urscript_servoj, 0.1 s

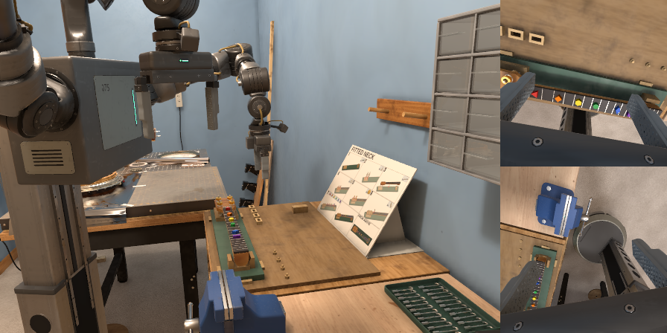R joints 152 39 -125 130 -68 41 -141, 382 -280 1343, 0 0 -100, -70 -72 0, 110. L joints 110 38 -117 121 -70 6 7, 456 267 1124, 1 0 -100, 29 -96 0, 110. Torso joints 906. Base. Camera 577 -877 1417, -13 96 -23, 99 13 -4
servoj([2.6569, 0.6870, -2.1730, 2.2694, -1.1814, 0.7113, -2.4692]) # right
rq_move(0) # right
servoj([1.9206, 0.6694, -2.0435, 2.1133, -1.2193, 0.1005, 0.1247]) # left
rq_move(0) # left
set_torso([0.906])
set_base([0.000, 0.000, 0.0000])

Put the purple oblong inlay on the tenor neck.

halt
